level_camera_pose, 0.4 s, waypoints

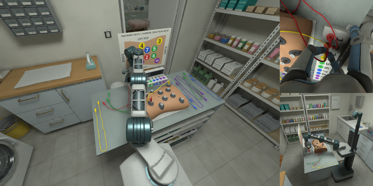R -32 569 718, 13 99 -1, 14 0 99, 5, tips 0 -11 157, 99 0 155, 0 13 158, -97 0 155. Base. Camera 1570, 0 71 70, 100 0 0
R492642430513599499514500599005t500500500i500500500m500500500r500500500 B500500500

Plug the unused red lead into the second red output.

R492634430513599498514500599000t500522486m500466476
